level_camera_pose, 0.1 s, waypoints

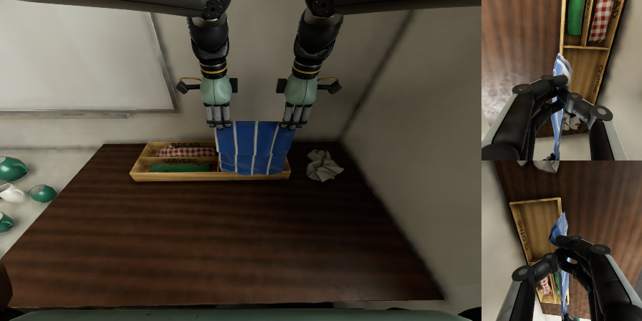R 147 272 423, 0 99 13, 1 13 -99, 0, tips 0 -3 143, 23 0 143, 0 13 148, -23 4 145. L -61 273 427, 1 99 14, 0 -14 99, 0, tips 0 4 142, 23 -1 143, 0 -13 148, -23 -3 145. Base. Head 0 46. Camera 616, 0 72 69, 100 0 0
R537568356500599513501513401000t500500500i500500500m500500500r500500500 L485568357501599514500486599000t500500500i500500500m500500500r500500500 B500500500 E500500

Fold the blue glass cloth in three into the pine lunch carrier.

R537568356499599513500513401000t500510494i500501501m500489496r500497499 L485568357501599514500486599001t500491495i500499501m500512495r500503498 E501499
